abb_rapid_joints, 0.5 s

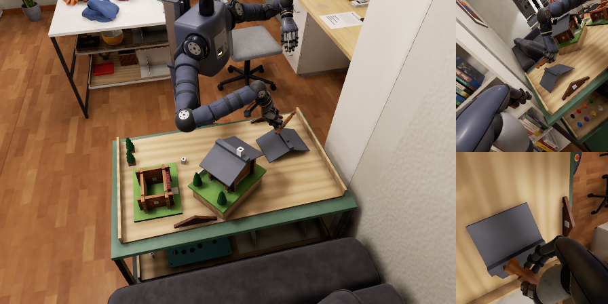R joints 51 62 -48 119 74 -76 -114, 526 -249 154, 82 5 -56, -52 45 -72, 18, tips 15 30 124, 24 63 126, 6 64 125, -10 42 56, -22 42 51. L joints 30 66 -6 135 99 -71 -6, 389 189 275, 13 -22 -97, -48 84 -26, 96, tips 15 12 123, 21 -106 124, 4 -106 125, -13 -107 122, -28 -104 102. Torso joints 614. Base. Camera 761 -1305 1144, -28 61 -74, 91 42 -1
T_ROB_R: MoveAbsJ [50.9,61.6,-48.4,118.8,74.1,-76.0,-114.1], vmax, fine, tool0;
T_ROB_R: g_MoveTo 18.3;
T_ROB_R: Set_thumb [14.9,30.0,124.2];
T_ROB_R: Set_index [23.8,62.9,125.8];
T_ROB_R: Set_middle [6.1,63.7,125.2];
T_ROB_R: Set_ring [-9.8,42.0,55.9];
T_ROB_R: Set_little [-21.7,42.0,50.8];
T_ROB_L: MoveAbsJ [30.5,65.8,-6.3,134.7,98.6,-71.4,-6.2], vmax, fine, tool0;
T_ROB_L: g_MoveTo 96.0;
T_ROB_L: Set_thumb [15.1,12.0,123.1];
T_ROB_L: Set_index [21.1,-105.7,124.2];
T_ROB_L: Set_middle [4.0,-106.2,125.3];
T_ROB_L: Set_ring [-12.5,-106.9,121.5];
T_ROB_L: Set_little [-28.1,-104.4,102.2];
Set_torso [614.1];
Set_base [0.0,0.0,0.0];

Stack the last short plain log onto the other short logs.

T_ROB_R: MoveAbsJ [60.5,46.4,-62.1,123.2,58.4,-87.7,-126.3], vmax, fine, tool0;
T_ROB_R: g_MoveTo 3.6;
T_ROB_R: Set_thumb [17.0,47.1,119.2];
T_ROB_R: Set_index [22.7,53.1,122.8];
T_ROB_R: Set_middle [6.4,55.8,122.3];
T_ROB_R: Set_ring [-9.9,42.2,55.8];
T_ROB_R: Set_little [-21.0,41.2,51.4];
T_ROB_L: MoveAbsJ [30.7,65.8,-6.4,134.8,98.6,-71.4,-6.1], vmax, fine, tool0;
